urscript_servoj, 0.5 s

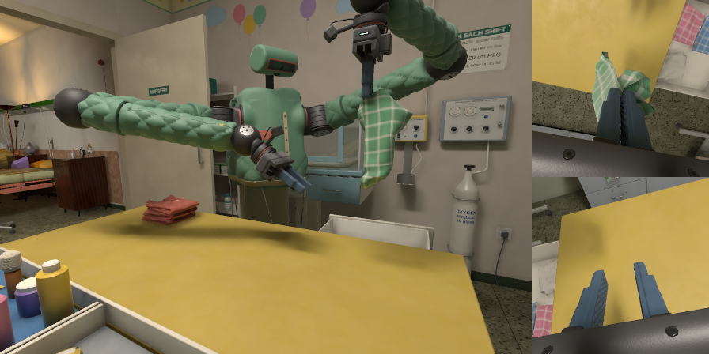R joints 97 54 -107 131 42 -35 56, 688 -65 1008, 55 61 -57, 74 -67 -1, 30. L joints 112 32 -92 97 109 -96 -66, 765 59 1232, 0 -1 -100, -74 67 -1, 4. Torso joints 652. Base. Camera 1330 -298 1143, -97 20 -16, 21 98 -2
servoj([1.6954, 0.9399, -1.8708, 2.2863, 0.7283, -0.6157, 0.9706]) # right
rq_move(186) # right
servoj([1.9464, 0.5602, -1.6103, 1.6944, 1.8973, -1.6769, -1.1562]) # left
rq_move(246) # left
set_torso([0.652])
set_base([0.000, 0.000, 0.0000])

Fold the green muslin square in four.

servoj([1.5362, 0.9227, -1.7243, 2.2464, 0.4738, -0.5622, 1.0979]) # right
rq_move(158) # right
rq_move(243) # left
set_base([0.000, 0.000, -0.0004])
